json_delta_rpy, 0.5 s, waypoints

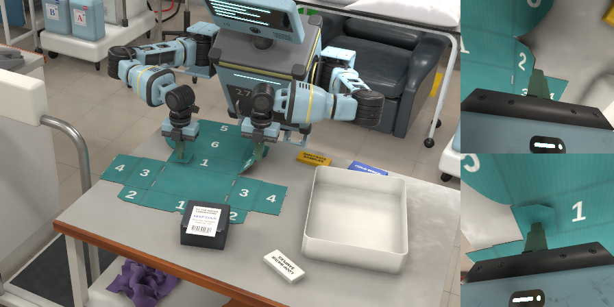R 504 -146 21, 1 1 -100, -8 100 1, 0. L 479 112 70, 0 1 -100, -8 100 1, 0. Base. Camera 2007 538 1114, -79 -27 -55, -35 94 5

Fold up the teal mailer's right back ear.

{"right": {"position": {"x": -0.4, "y": 0.9, "z": -4.0}, "rotation": {"roll": 0.1, "pitch": 0.2, "yaw": 0.1}}, "left": {"position": {"x": 4.5, "y": -44.1, "z": -3.5}, "rotation": {"roll": -0.4, "pitch": -0.1, "yaw": 0.0}}, "base": {"forward": -0.1, "left": 0.1, "turn_left": 0.0}}
